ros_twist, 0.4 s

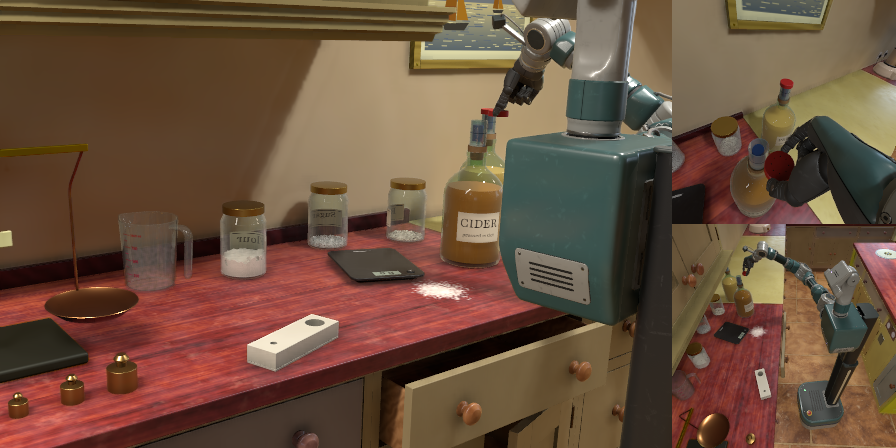R 547 -538 1286, 40 18 -90, 42 -91 1, 26, tips 16 18 125, 15 73 125, 6 45 62, -10 43 56, -22 42 51. Base. Camera -440 976 1452, 68 -69 -24, -71 -71 3

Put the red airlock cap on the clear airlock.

twist: {linear: {x: 0.114, y: -0.012, z: -0.012}, angular: {x: 0.00, y: 0.02, z: 0.00}}
gripper: {position: 0.011}
thumb: {thumb_x: 0.000, thumb_y: 0.000, thumb_z: 0.000}
index: {index_x: 0.000, index_y: 0.000, index_z: 0.000}
middle: {middle_x: 0.000, middle_y: 0.000, middle_z: 0.000}
ring: {ring_x: 0.000, ring_y: 0.000, ring_z: 0.000}
little: {little_x: 0.000, little_y: 0.000, little_z: 0.000}
cmd_vel: {linear: {x: 0.000, y: 0.000}, angular: {z: 0.000}}
